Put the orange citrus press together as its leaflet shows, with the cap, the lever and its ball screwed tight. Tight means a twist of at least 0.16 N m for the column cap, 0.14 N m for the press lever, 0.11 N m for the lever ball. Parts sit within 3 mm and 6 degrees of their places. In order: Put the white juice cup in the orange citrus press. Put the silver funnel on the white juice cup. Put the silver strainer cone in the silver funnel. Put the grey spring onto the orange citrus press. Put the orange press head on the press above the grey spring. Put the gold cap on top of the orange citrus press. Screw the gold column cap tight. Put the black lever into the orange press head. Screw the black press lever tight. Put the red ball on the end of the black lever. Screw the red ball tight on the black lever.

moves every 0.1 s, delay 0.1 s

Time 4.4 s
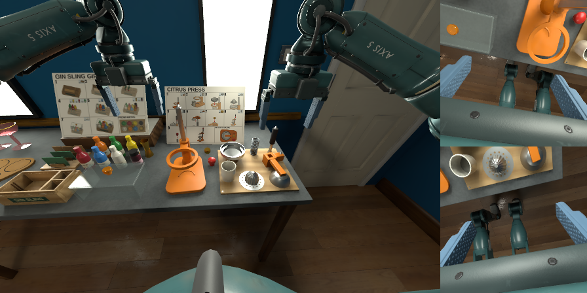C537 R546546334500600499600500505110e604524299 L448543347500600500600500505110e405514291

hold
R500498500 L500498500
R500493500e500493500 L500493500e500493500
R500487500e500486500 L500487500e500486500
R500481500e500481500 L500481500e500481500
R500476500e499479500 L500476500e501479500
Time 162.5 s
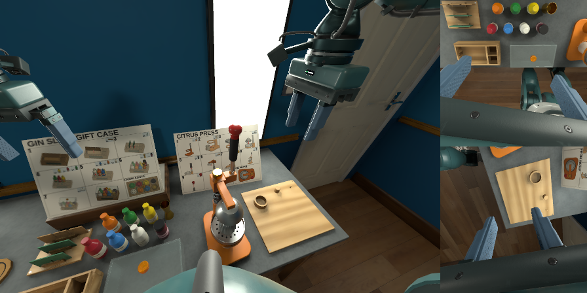C537 R547540318500600500473500596048e608490273 L420545305500600500600500505110e374520253

hold
hold
hold
hold
hold
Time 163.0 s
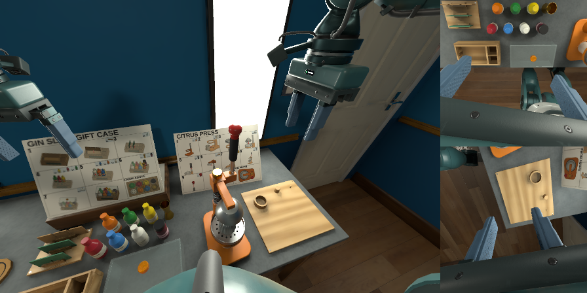C537 R547540318500600500473500596048e607490273 L420545305500600500600500505110e374520253

hold
hold
hold
hold
hold
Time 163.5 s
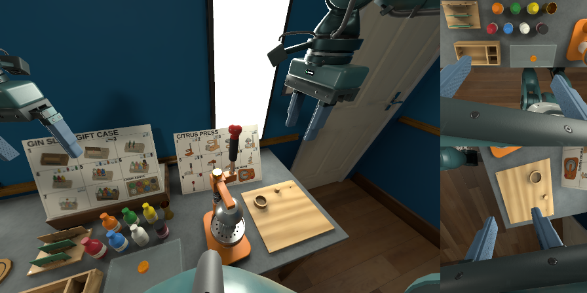C537 R547540318500600500473500596048e607490273 L420545305500600500600500505110e374520253

done
